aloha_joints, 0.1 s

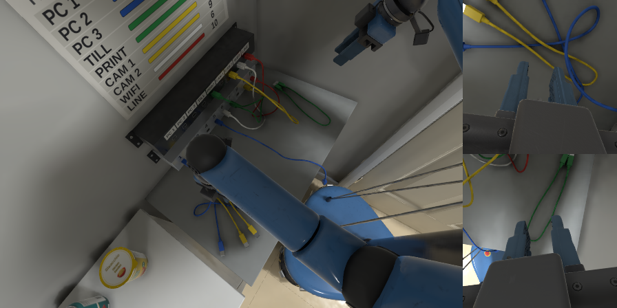R joints 20 -17 140 18 -99 -32, 384 -257 1041, 46 15 -87, 31 -95 0, 28. L joints -4 6 96 -5 -103 100, 472 203 904, 0 8 -100, 99 12 0, 28. Torso joints 789. Base. Camera 308 269 1464, 34 -29 -90, -81 -57 -13
[-0.077, 0.109, 1.675, -0.080, -1.793, 1.753, 0.30, 0.355, -0.305, 2.449, 0.306, -1.722, -0.556, 0.30, 0.789, 0.000, 0.000, 0.000]

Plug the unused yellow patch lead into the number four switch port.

[-0.079, 0.114, 1.633, -0.092, -1.848, 2.029, 0.30, 0.355, -0.305, 2.448, 0.306, -1.723, -0.556, 0.30, 0.789, 0.000, 0.000, 0.000]
